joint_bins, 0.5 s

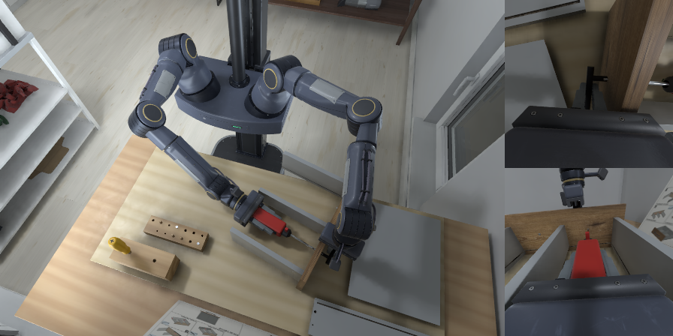R joints -10 91 31 70 106 30 1, 529 314 77, 27 96 -10, 96 -27 1, 42. L joints 54 61 62 55 -71 82 -20, 557 511 82, 4 0 -100, -25 -97 -1, 11. Torso joints 559. Base. Camera 854 363 988, -48 -17 -86, -31 95 -2

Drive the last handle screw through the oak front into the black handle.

130 127 128 131 129 129 126 74 127 129 128 124 128 129 125 0 128 128 128 128
